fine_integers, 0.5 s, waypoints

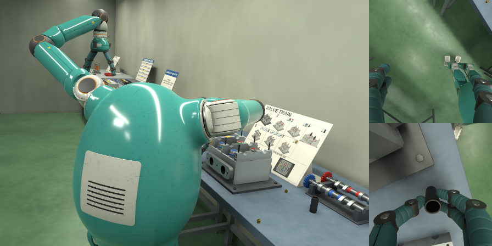R 497 -25 904, 0 0 -100, -43 91 0, 15, tips 0 -16 145, 12 17 146, -12 17 147. L 337 429 1256, 0 0 -100, 0 -100 0, 126, tips 0 75 145, 12 -74 147, -12 -74 147. Base. Camera -881 -451 1400, 91 33 -24, 36 -93 7
49656,-2528,90370,-6836,30633,-31,1542,0,-1583,14494,1151,1669,14629,-1151,1669,14654,33708,42948,125575,31396,12,44,12610,0,7513,14545,1151,-7405,14655,-1151,-7406,14655,0,0,0

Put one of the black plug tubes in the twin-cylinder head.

49640,-2576,91719,-6837,30633,-30,38,0,-1070,14300,1152,1214,14502,-1151,1119,14482,33704,42941,125580,31396,12,45,12610,0,7513,14545,1151,-7405,14655,-1152,-7406,14654,11,6,0
